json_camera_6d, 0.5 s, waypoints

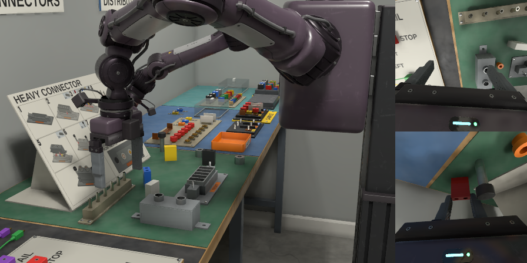R -301 3 1568, -57 82 -9, 46 23 -86, 36. L -159 83 962, 0 97 26, 49 -23 84, 110. Base. Camera 464, 0 -97 -26
{"right": {"position": [-0.301, 0.003, 1.568], "rotation": [0.683, 0.527, 0.506, 0.460, 0.228, -0.858], "gripper": 0.036}, "left": {"position": [-0.159, 0.083, 0.962], "rotation": [-0.874, -0.125, 0.470, 0.486, -0.231, 0.843], "gripper": 0.110}, "base": [0.000, 0.000, 0.000]}

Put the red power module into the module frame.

{"right": {"position": [-0.296, -0.050, 1.553], "rotation": [0.681, 0.526, 0.509, 0.463, 0.228, -0.856], "gripper": 0.000}, "left": {"position": [-0.159, 0.083, 0.962], "rotation": [-0.874, -0.125, 0.470, 0.486, -0.231, 0.843], "gripper": 0.110}, "base": [0.000, 0.000, 0.000]}
